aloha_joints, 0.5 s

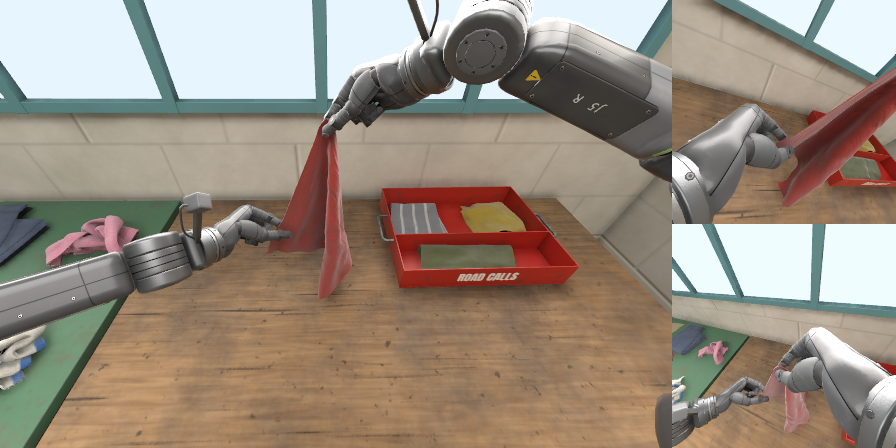R joints 109 49 -79 107 -93 58 -96, 503 -75 1210, 3 69 -72, 100 -6 -1, 0, tips 14 40 124, 16 54 125, 7 45 63, -10 43 56, -22 42 51. L joints 79 48 -89 115 30 -29 125, 503 14 1002, 7 -87 -49, -100 -8 0, 0, tips 16 -39 124, 16 -55 125, 6 -44 71, -10 -41 63, -21 -39 57. Torso joints 289. Base. Head -10 40. Camera 98 -15 1385, 72 -13 -68, -17 -99 1
[1.376, 0.837, -1.556, 2.010, 0.516, -0.506, 2.186, 0.00, 0.016, -0.039, 0.124, 0.016, -0.055, 0.125, 0.006, -0.044, 0.071, -0.010, -0.041, 0.063, -0.021, -0.039, 0.057, 1.906, 0.858, -1.378, 1.871, -1.626, 1.019, -1.680, 0.00, 0.014, 0.040, 0.124, 0.016, 0.054, 0.125, 0.007, 0.045, 0.063, -0.010, 0.043, 0.056, -0.022, 0.042, 0.051, 0.289, 0.000, 0.000, 0.000, -0.173, 0.700]

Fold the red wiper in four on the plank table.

[1.611, 0.921, -1.758, 2.010, 0.771, -0.475, 1.960, 0.00, 0.015, -0.041, 0.124, 0.016, -0.053, 0.124, 0.006, -0.044, 0.070, -0.010, -0.041, 0.063, -0.021, -0.039, 0.057, 1.822, 0.915, -1.377, 1.913, -1.663, 0.899, -1.678, 0.00, 0.017, 0.061, 0.115, 0.020, 0.034, 0.116, 0.007, 0.045, 0.063, -0.011, 0.044, 0.055, -0.021, 0.041, 0.052, 0.290, 0.000, 0.000, 0.000, -0.174, 0.700]
